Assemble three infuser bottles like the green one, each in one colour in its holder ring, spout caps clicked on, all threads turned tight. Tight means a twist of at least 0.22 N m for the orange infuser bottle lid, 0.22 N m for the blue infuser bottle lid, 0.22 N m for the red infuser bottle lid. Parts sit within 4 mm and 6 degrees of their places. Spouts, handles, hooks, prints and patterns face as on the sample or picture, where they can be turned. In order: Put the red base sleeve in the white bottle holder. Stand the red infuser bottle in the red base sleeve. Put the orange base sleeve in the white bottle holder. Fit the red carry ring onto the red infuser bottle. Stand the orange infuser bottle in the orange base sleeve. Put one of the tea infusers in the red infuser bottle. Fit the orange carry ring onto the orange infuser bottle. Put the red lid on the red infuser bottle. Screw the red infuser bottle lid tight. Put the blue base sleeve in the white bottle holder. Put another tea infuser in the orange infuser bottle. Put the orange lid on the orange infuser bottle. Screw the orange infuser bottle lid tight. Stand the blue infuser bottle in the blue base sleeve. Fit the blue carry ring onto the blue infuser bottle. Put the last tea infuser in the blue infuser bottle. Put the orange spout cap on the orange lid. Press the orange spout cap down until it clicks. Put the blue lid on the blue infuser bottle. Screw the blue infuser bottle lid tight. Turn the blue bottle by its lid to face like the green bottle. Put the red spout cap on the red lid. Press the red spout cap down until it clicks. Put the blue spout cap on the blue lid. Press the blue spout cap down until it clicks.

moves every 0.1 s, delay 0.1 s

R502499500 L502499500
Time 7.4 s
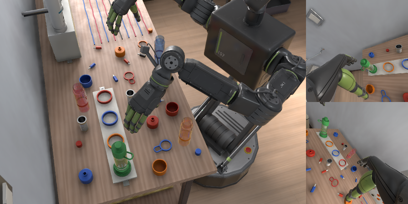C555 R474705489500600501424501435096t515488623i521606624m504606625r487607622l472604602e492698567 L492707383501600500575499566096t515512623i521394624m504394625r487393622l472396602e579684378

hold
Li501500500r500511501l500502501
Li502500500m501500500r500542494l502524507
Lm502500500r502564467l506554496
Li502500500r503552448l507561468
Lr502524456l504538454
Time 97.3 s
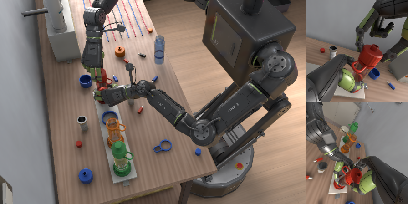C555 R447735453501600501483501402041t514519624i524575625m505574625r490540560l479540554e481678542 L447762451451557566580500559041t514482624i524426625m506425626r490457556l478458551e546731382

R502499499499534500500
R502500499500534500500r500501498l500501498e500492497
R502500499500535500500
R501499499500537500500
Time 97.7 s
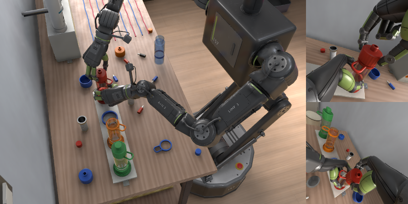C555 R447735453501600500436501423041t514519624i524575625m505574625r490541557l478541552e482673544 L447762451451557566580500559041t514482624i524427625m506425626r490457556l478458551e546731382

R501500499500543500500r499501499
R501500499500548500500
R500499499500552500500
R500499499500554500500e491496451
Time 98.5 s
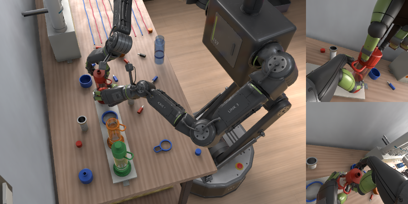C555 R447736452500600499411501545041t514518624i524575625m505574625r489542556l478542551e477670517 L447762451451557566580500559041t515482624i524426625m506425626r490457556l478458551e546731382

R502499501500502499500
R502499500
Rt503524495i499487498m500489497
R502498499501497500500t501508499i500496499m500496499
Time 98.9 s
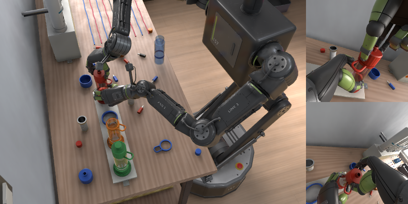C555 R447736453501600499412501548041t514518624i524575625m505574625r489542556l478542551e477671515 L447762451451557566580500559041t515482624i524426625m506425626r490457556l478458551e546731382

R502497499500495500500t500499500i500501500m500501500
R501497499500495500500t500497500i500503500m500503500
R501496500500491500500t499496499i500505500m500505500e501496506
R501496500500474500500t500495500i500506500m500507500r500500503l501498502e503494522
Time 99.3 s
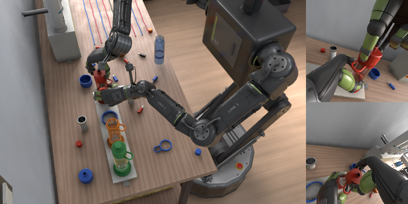C555 R447735452501600500409501541047t515515624i524577625m505577625r489542556l478542551e477671516 L447762451451557566580500559041t515482624i524426625m506425626r490457556l478458551e546731382

R501498500500456500500t500497500i500503500m501504500r500499504l501498505e504500538
R502499501500448500500r500498507l500499504
R502498500499448500500t500501500r500500504l500499503
R502499500499451500500r500500504l500500502e509507536
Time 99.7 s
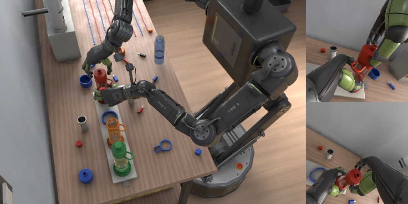C555 R447735453501600500402501478055t515512624i524581625m506581625r490541562l478540555e479670530 L447762451451557566580500559041t515482624i524426625m506425626r490457556l478458551e546731382

R501499500500455500500e509501527 Lt503477495i498512497
R501498499500459500500r500500502l501500502
R501498499499463500500r500500502
R501499500499465500500l501500502
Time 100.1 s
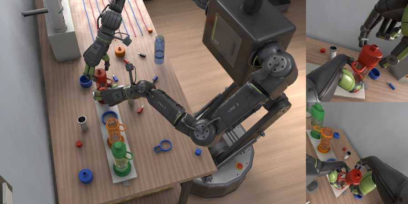C555 R447734452501600500437501423054t515513624i524581625m506581625r490541564l478539558e482672543 L447762451451557566580500559041t515482624i523426625m506425626r490457556l478458551e546731382

R500499500500465500500r500499501
R501499499500464500500e495521495
R502499499500462500500l500500501
R502499500500458501500
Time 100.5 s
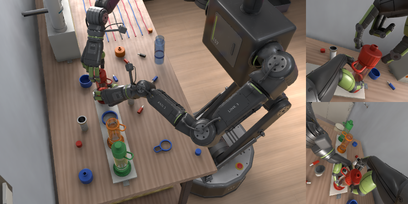C555 R447734452502600500486500401054t515513624i524581625m506581625r490540566l479539559e481678543 L447762451451557566580500559041t515482624i523426625m506426626r490457556l478458551e546731382

R502499499500454501500
R502499499500451500500
R502498499500448500500e489505450 Le499500501
R502498500500447501500
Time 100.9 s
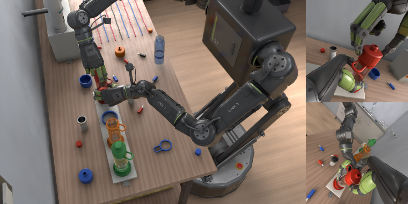C555 R447734453501600499553499415054t515513624i524581625m506581625r490540566l478539560e477686531 L447762451451557566580500559041t515482624i523426625m506426626r490457556l478458551e546731382

R501498500500447501500
R502499500501456500500
R502498500501477500500
hold
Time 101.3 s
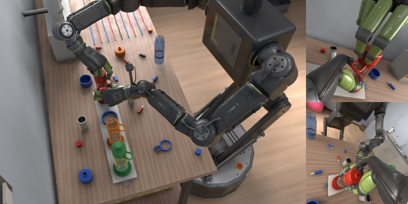C555 R447734452502600498595497469054t515513624i524581625m506581625r490540566l478539560e476686508 L447762451451557566580500559041t515482624i523426625m506426626r490457556l478458551e546731382

Lt501476495
R502499500
hold
R502499499
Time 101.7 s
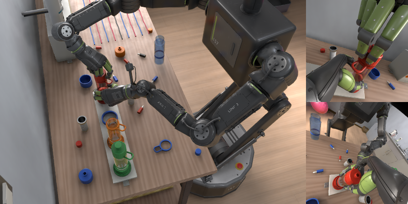C555 R447734453502600499595498470054t515513624i524581625m506581625r490540566l478539560e476686506 L447762451451557566580500559041t515482624i523427625m506426626r490457556l478458551e546731382

R502500500t500505500i500495500m500496500
R502502501
R501503501500502500500t500505500i500495500m500496500
R501501500500503500500t500504500i500495500m500496500
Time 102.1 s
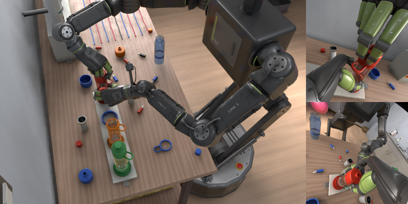C555 R447735453502600499595498470047t515516624i524577625m506578625r490540566l478539560e476686506 L447762451451557566580500559041t515482624i523427625m506426626r490457556l478458551e546731382

R502501500500505501500t500499500i499500500m500496500e500498503 Le500500500
R502501500500508501500t501504500i499498500m500499500
R501501500500519500500t502517498i499493499m500495499r500500498l501500498
R501500500500536500500t503528493i499486497m500490497r500500497
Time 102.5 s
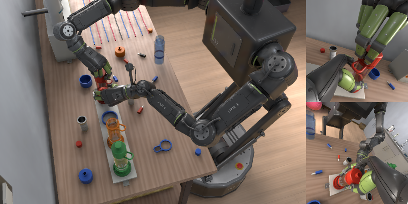C555 R447736453501600499591499459045t514516624i523577625m506576625r490540566l478539560e475686509 L447762451451557566580500559041t515482624i523427625m506426626r490457556l478458551e546731382

R502500501500549500500t503531492i499484497m499487496l501500497e503500555
R502500501500554500500t503531491i498482496m499484495r500500497
R502499500500552500500r500500497l501500498e511492548
R502499499499548500500t504530491m500485496l500500498
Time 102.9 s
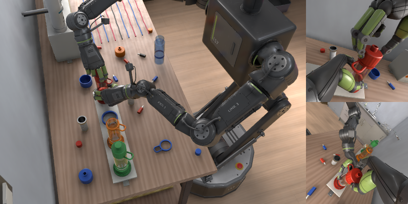C555 R447736453501600500541500409041t514519624i524576625m506575625r490540562l479539556e477686530 L447762451451557566580500559041t514482624i523427625m506426626r490457556l478458551e546731382

R502499499499544500500r500500497l500500498e510481527
R502499499499539500500
R502499499500535500500r500501497l500501498
R502499499500533500500t504528493i498484497m500487497l500501498
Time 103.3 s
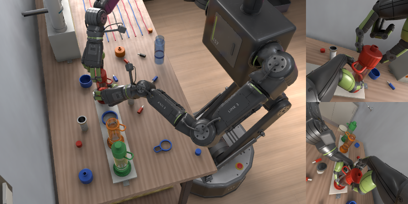C555 R447736453501600500479500402041t514519624i524576625m506575625r490540559l479539554e481678543 L447762451451557566580500559041t514482624i523427625m506426626r490457556l478458551e546731382

R501499499500533500500t505529492i498483497m500486496r500501498l500501498
R501499500500533500500t504526493i499485497m499488497r500501498l500501498
R501499499500533500500t504525494
R501499499500533500500t504526493r500501499l500501499
